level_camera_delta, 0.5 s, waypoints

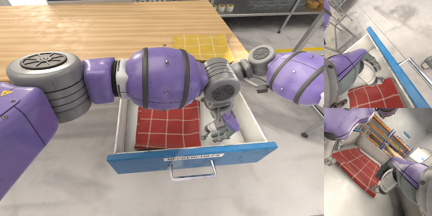R 136 424 377, -32 95 4, -95 -32 -5, 24, tips 15 27 124, 21 66 125, 4 66 126, -12 67 122. L 148 425 218, -32 95 -2, -94 -32 -7, 24, tips 15 -27 124, 21 -66 125, 4 -67 125, -13 -66 122. Base. Head -5 52. Camera 1150, 0 79 62, 100 0 0

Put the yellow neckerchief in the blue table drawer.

R500423501500500490501t500499501i500501500m500501500r500500500 L500423501500500490501t500500501i500500500m500500499r500500500 B500500500 E499500
